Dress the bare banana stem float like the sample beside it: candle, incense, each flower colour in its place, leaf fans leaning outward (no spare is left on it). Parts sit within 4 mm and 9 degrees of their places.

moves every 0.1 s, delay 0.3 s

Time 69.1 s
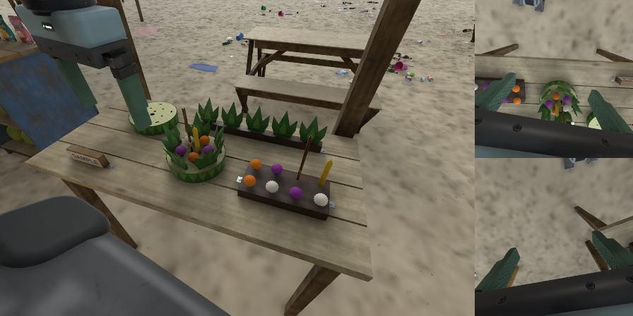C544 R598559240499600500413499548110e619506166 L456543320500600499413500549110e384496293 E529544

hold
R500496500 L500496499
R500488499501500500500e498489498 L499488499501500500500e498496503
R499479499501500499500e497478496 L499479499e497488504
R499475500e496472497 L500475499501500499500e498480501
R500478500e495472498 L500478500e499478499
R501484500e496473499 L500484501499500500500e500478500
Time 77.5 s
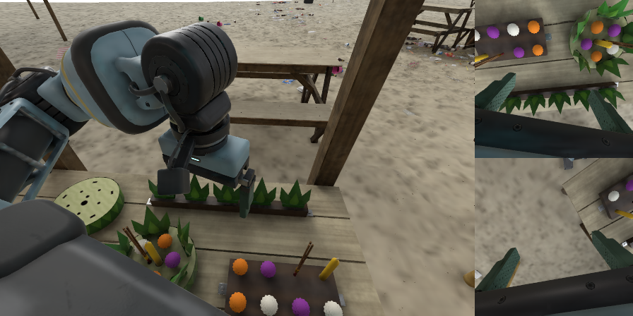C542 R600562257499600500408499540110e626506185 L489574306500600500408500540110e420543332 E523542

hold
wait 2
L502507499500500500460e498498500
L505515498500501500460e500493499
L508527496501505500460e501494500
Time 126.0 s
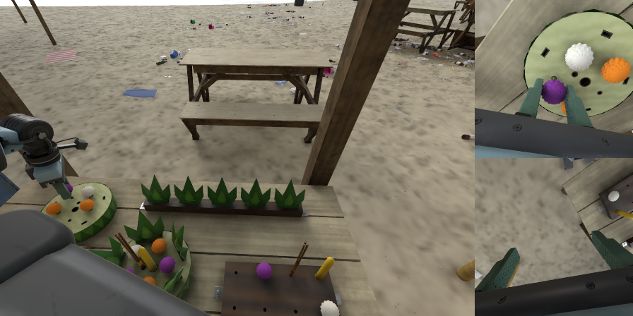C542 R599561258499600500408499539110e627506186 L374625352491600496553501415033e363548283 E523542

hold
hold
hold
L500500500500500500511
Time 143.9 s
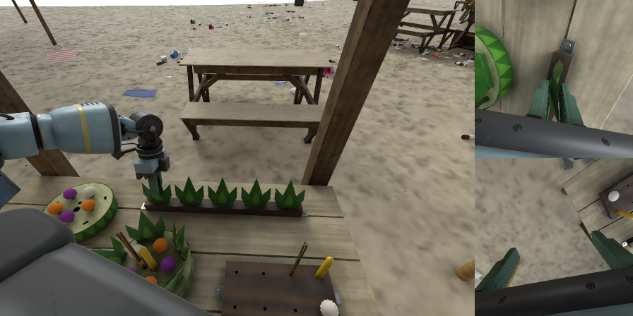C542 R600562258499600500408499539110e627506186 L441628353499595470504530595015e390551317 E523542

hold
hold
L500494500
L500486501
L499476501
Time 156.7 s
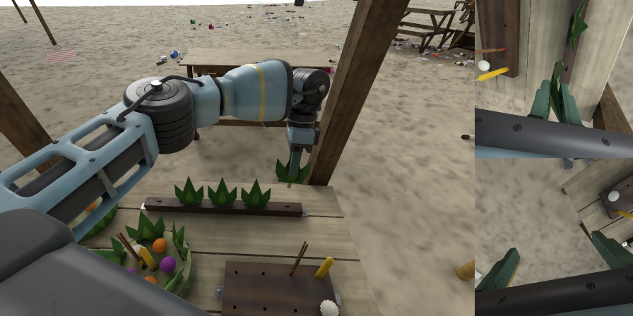C542 R600562258499600500408499539110e627506186 L535594347495595471517530594015e469539328 E523542

L462486502499519501500
L462494502500519500500e469489505
L462500501500519500500e467486502
L461504501500519501500e467491501
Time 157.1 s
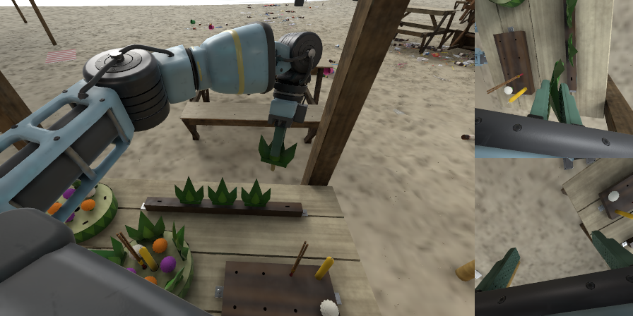C542 R600562258499600500408499539110e627506186 L521581348487595473543530585015e456532331 E523542

L461506502500519501500
L462509502499519500500
L463510502499519500500
L463510501500519501500
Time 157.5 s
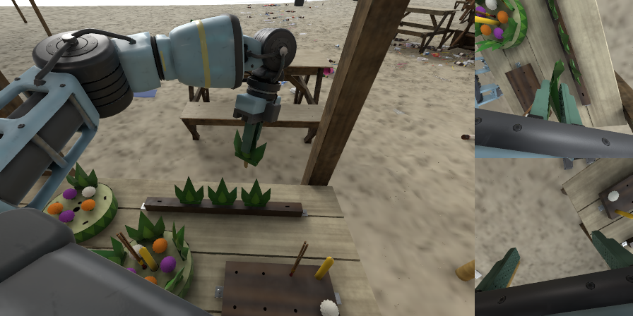C542 R600562258499600500408499539110e627506186 L504581349480596479565529570015e441529332 E523542

L463510499500518501500
L463509499500518500500
L462510499500519500500
L463510498500519500500
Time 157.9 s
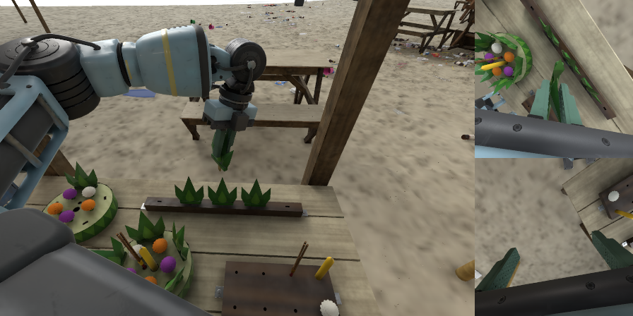C542 R600562258499600500408499539110e627506186 L485586349474595486584530545015e427531331 E523542

L463510497500519501500
L464509497500519501500
L464509496500519500500e466504486
L464510495500518500500e464503483
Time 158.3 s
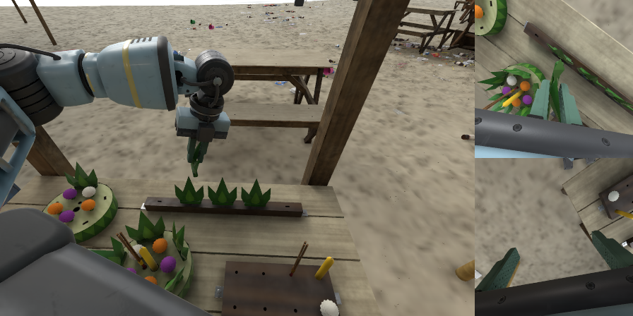C542 R600562258499600500408499539110e627506186 L469590348471595494594530519015e411533328 E523542

L464510495500518500500
L464509494500519500500
L464510493500519501500
L465510492500519501500
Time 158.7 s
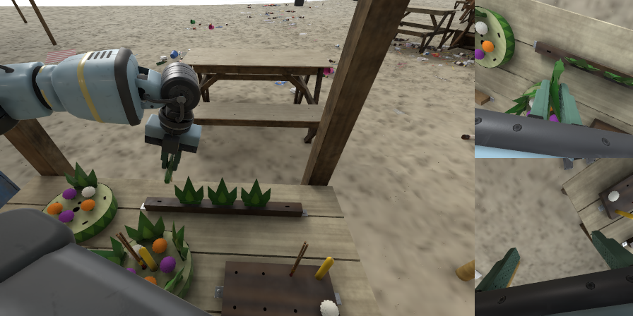C542 R600562258499600500408499539110e627506186 L455594347470595502595530495015e396535320 E523542

L465510492500519500500
L464510491500518500500
L462511489499518501500
L457513487499519501500
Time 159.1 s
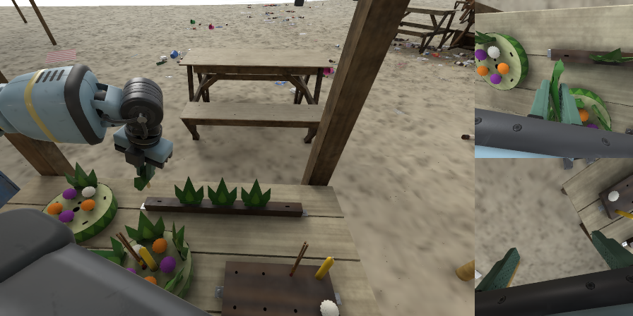C542 R600562258499600500408499539110e627506186 L439598343472595511590530468015e380540309 E523542

L453514485500518500500
L451515484500515500500
L452516484500511500500
L456516486500507500500
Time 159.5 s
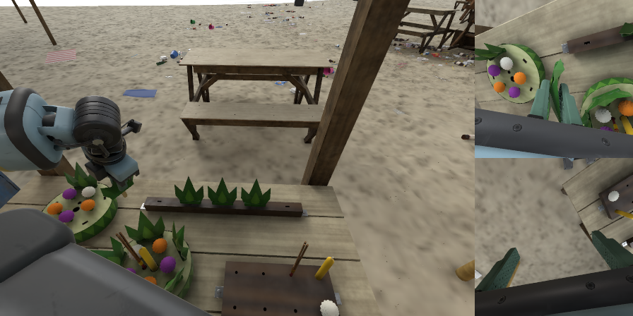C542 R600562258499600500408499539110e627506186 L421604339476595518577530444015e365547288 E523542

L463516488500505500500e490510455
L475514492
L486511495
L494505498
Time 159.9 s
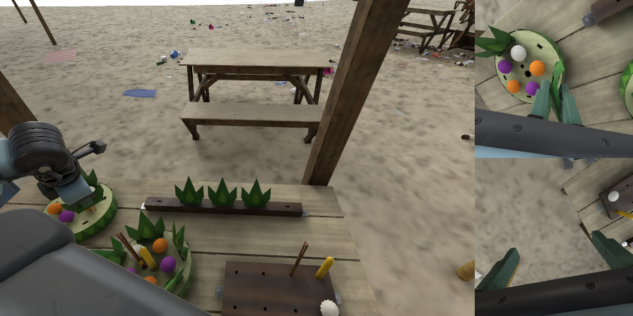C542 R600562258499600500408499539110e627506186 L400611332479595522568530433015e357552264 E523542

hold
L500500500
hold
L500501500
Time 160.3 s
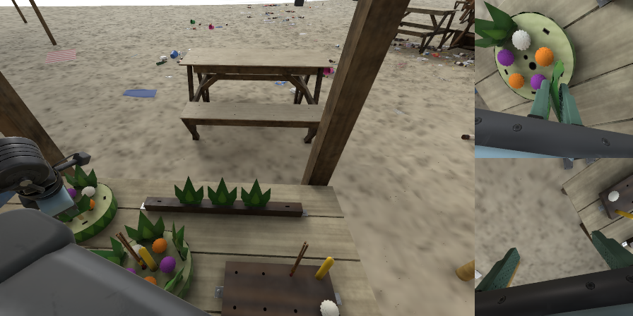C542 R600562258499600500408499539110e627506186 L396614330479595522567530432015e357553260 E523542

L500502500
L500504499500501499500
L500505499
L500505499500500499500
L500505500500500499500
L500505500
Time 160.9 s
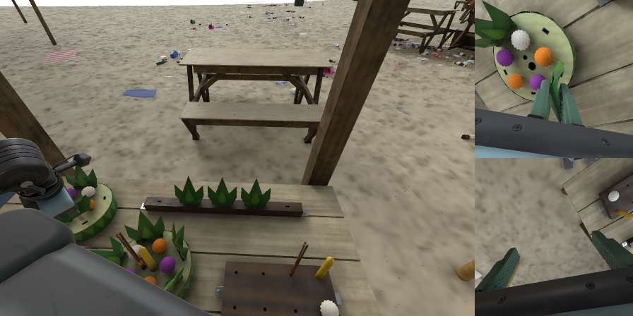C542 R600562258499600500408499539110e627506186 L396616330480596522567529432015e357553260 E523542

L500506500
L500506500
L500507500
L500509500
